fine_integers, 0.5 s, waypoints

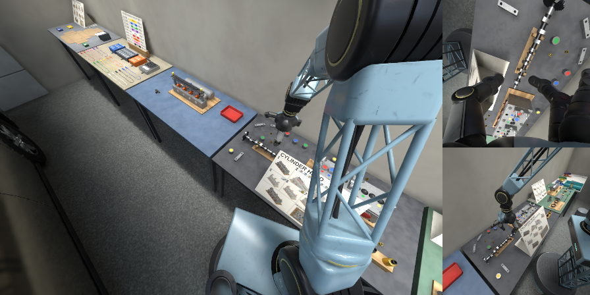R 614 130 269, 1 0 -100, 100 -5 1, 51, tips 0 -38 176, 30 124 157, 0 36 178, -30 124 157. Base. Camera 8 228 938, 54 20 -82, 35 -94 0
61445,12960,26898,22720,21632,55,5059,0,-3786,17597,3034,12438,15711,0,3603,17834,-3035,12441,15730,0,0,0

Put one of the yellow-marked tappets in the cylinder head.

61310,29731,23000,20972,23403,135,5073,0,-3794,17588,3034,12479,15670,0,3623,17850,-3034,12470,15704,-7,1,0
